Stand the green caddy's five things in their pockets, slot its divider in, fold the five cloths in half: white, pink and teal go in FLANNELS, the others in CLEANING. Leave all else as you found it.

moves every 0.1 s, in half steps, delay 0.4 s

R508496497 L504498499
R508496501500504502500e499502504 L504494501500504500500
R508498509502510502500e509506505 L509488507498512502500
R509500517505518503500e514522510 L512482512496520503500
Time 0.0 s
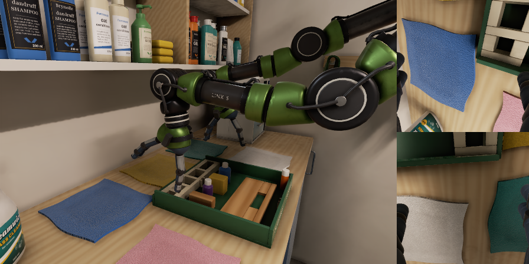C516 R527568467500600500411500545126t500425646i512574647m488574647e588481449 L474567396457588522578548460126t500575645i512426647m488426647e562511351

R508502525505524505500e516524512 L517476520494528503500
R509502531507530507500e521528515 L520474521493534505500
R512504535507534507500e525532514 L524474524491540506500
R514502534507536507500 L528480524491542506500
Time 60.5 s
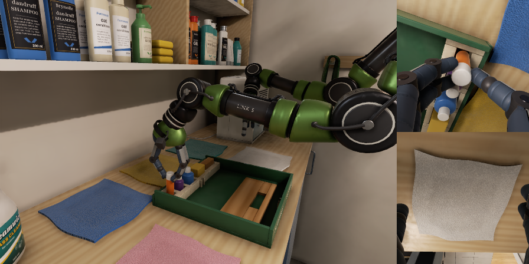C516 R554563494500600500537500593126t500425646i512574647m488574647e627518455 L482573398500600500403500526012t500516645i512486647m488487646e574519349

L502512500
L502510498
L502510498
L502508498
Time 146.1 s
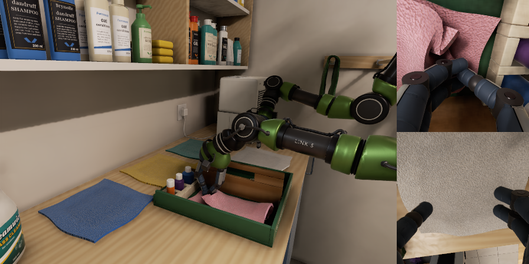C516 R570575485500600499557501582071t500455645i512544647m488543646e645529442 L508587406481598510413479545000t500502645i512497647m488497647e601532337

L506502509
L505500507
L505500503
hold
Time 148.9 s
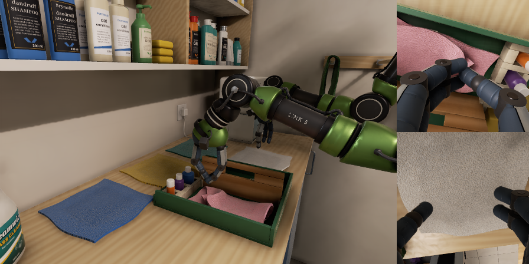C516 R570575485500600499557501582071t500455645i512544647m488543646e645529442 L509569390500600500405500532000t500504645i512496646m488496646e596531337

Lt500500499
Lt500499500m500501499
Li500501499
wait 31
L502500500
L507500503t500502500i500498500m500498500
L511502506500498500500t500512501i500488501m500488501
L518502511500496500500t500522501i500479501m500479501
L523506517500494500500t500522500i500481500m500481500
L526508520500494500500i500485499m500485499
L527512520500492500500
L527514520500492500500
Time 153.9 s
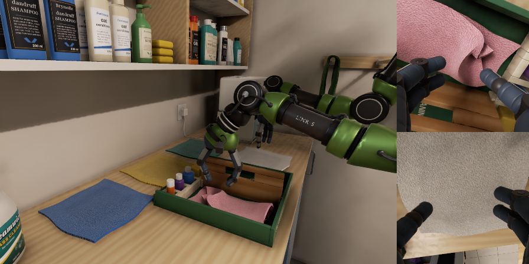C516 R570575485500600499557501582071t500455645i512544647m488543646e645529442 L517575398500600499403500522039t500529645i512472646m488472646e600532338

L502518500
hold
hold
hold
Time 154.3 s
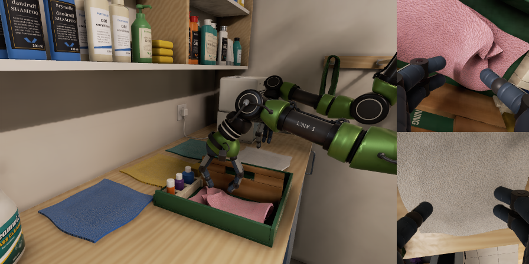C516 R570575485500600499557501582071t500455645i512544647m488543646e645529442 L518581399500600500402500521039t500529645i512472646m488472646e600532338

L502500498
hold
hold
hold
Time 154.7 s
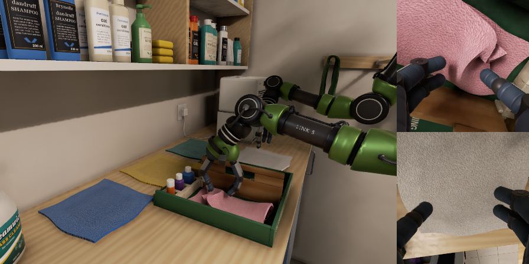C516 R570575485500600499557501582071t500455645i512544647m488543646e645529442 L518582399500600500402500521039t500529645i512472646m488472646e601532338

hold
L502500500
L502504500
L502506500
L502508498
L502510498
L502512498500500498500
L500514498
L500512498
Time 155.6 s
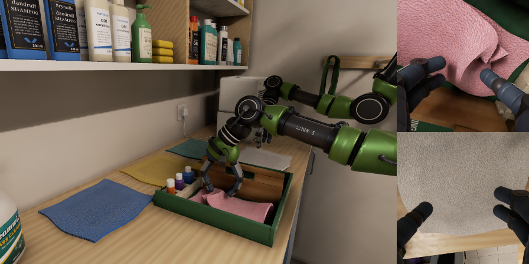C516 R570575485500600499557501582071t500455645i512544647m488543646e645529442 L518583399500600500402500521039t500529645i512472646m488472646e601532338

L502514498
L502512498500500498500
L502512498
L500510500
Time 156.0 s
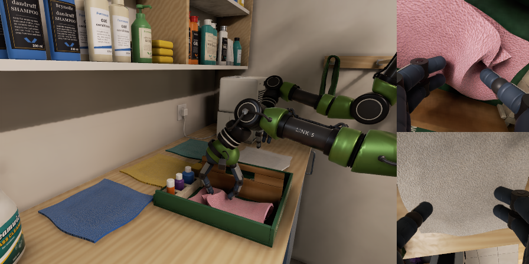C516 R570575485500600499557501582071t500455645i512544647m488543646e645529442 L518585399501600500402501521039t500529645i512472646m488472646e600532338

L502508500
L502506500
L502498498
hold
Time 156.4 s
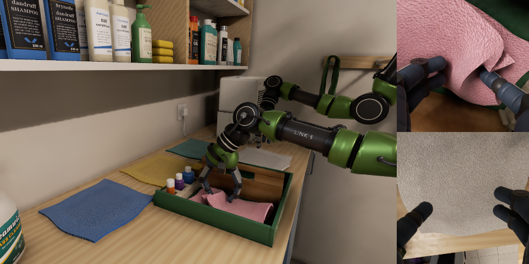C516 R570575485500600499557501582071t500455645i512544647m488543646e645529442 L518587399502600500402502521039t500529645i512472646m488472646e600532338

Li500500501
hold
Lt500501501
hold
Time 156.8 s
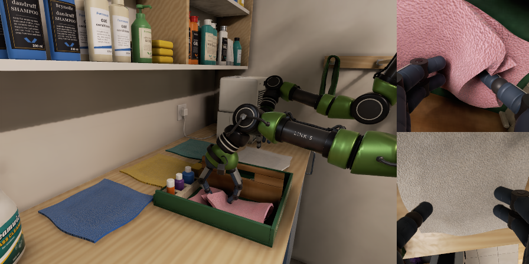C516 R570575485499600499557501582071t500455645i512544647m488543646e645529442 L518588399502600500402502521039t500529645i512472646m488472646e600532339

hold
Lt500501500
L500502500t500509500i500492500m500493500
L498502500t500520499i500481499m500485500
L494502501t500526499i500474499m500482501
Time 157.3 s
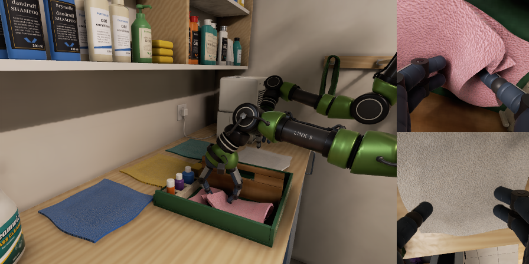C516 R570575485500600499557501582071t500455645i512544647m488543646e645529442 L518588399502600500402502521039t500529646i512472647m488472646e600532338

L494500499t500523498i500475498m500485500
L492502499t500517498i500481498m500489500
L492502499i500488498m500492499
L492500501t500504500i500497500m500497500
L494500501t500490502i500509502m500505500
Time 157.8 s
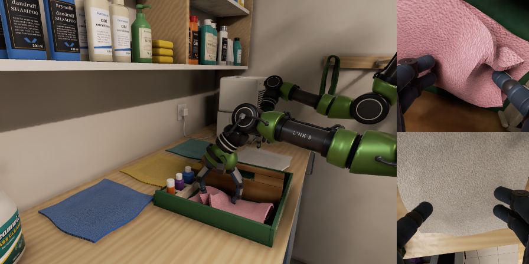C516 R570575485500600499557501582071t500455645i512544647m488543646e645529442 L517588399502600500402502521083t500553645i512449646m488456647e599531339

L494500499t500481502i500516502m500511500
L492500499t500479500i500517501m500514499
L492500499t500485499i500513500m500512499
L492502501t500490499i500511499m500510499
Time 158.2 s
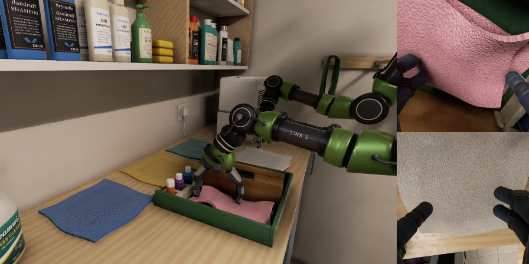C516 R570575485500600499557501582071t500455645i512544647m488543646e645529442 L516588399502600500402502521088t500555645i512446646m488453646e598531340

L492502501i500510500m500508500
L492500501
Lt500499500
hold
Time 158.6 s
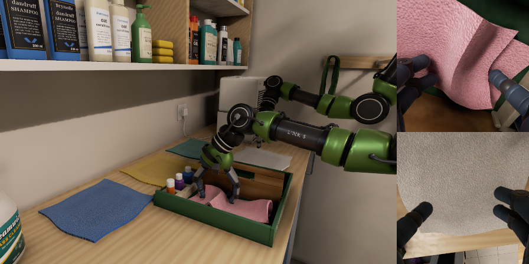C516 R570575485499600499557501582071t500455645i512544647m488543646e645529442 L515588399502600500402503521059t500537645i512456646m488465646e597531340

L498500498t500501501
hold
Lt500502501m500501501
Li500505500
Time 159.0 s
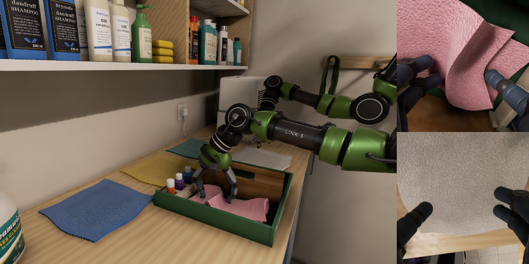C516 R570575485499600499557501582071t500455645i512544647m488543646e645529442 L514588400503600499402503521054t500535645i512458647m488469646e596530341

L500498498m500501500
L500486498500500502500t500501500m500499500
L499468496501500504500i500506500m500498500
L496444490501504506500m500496500
L495424483501506506500
L486418466501510504500
L478424453500512502500
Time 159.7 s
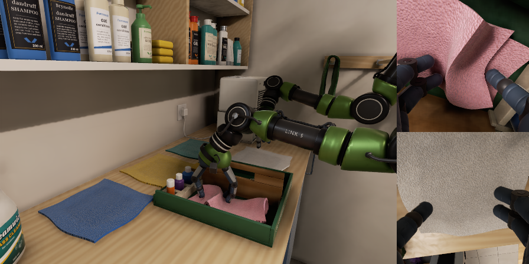C516 R570575485500600499557501582071t500455645i512544647m488543646e645529442 L513586400502600500402502521054t500537646i512462647m488468647e596531341

L476444449500512500500
L479462457
L487480472500504500500
hold
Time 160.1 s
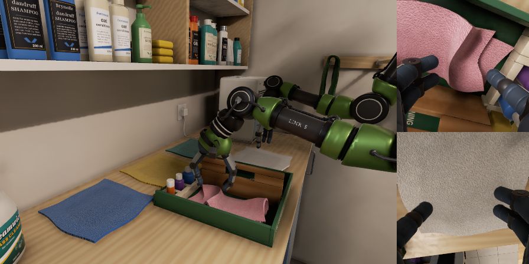C516 R570575485499600499557501582071t500455645i512544647m488543646e645529442 L511574395499600500403499525055t500537646i512464647m488465647e597531339

hold
hold
L506506497500502500500
L510514496500506500500
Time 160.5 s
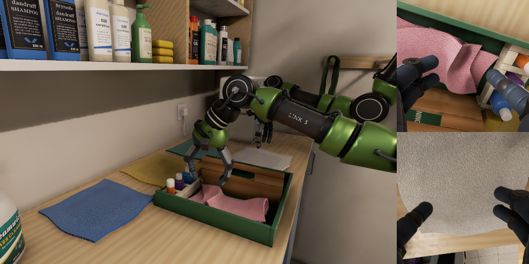C516 R570575485500600499557501582071t500455645i512544647m488543646e645529442 L508569390499600500404499529055t500537646i512464647m488465647e596531337

L515524494500510498500
L519532491500512498500
L521538491500514498500
L519546491500514498500
L515548494500514498500
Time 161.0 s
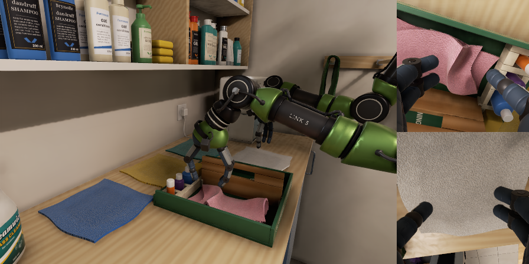C516 R570575485500600499557501582071t500455645i512544647m488543646e645529442 L509570389499600500405499531055t500537646i512464647m488465647e597531337

L509550494500512498500
L506546497
L504542497
L502534498
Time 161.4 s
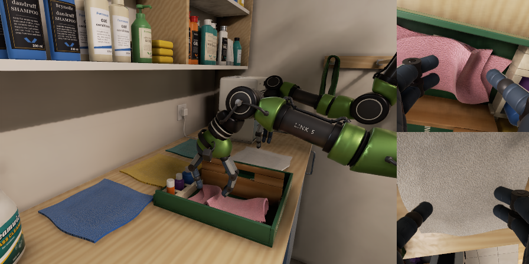C516 R570575485500600499557501582071t500455645i512544647m488543646e645529442 L512577388501600500408501538055t500537646i512464647m488465647e600532334

L502526498
hold
hold
hold
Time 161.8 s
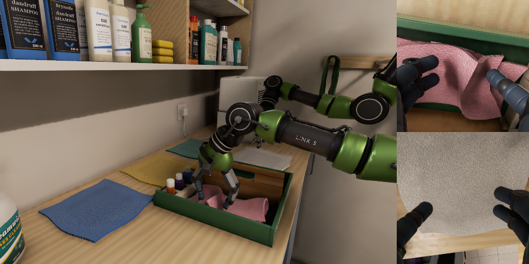C516 R570575485500600499557501582071t500455645i512544647m488543646e645529442 L513585388502600499409502542055t500537646i512464647m488465647e601533334

hold
hold
L500502500t500509500i500491500m500490500
L496500503t500514500i500486500m500484500
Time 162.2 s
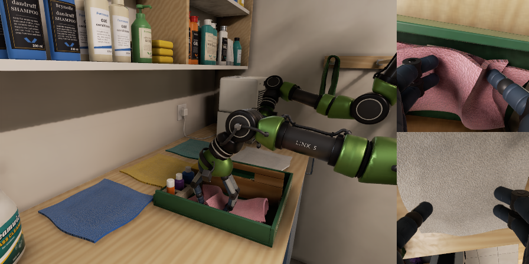C516 R570575485500600499557501582071t500455645i512544647m488543646e645529442 L513588388501600499409502542055t500537646i512464647m488465646e601533334

L494500503t500516500i500485500m500483500
L495500505t500513499i500487499m500486499
L494502503m500491499
L495500505t500503500i500497500m500497500
L494500503t500492501i500506501m500506501
L495498505t500485500i500512500m500512500
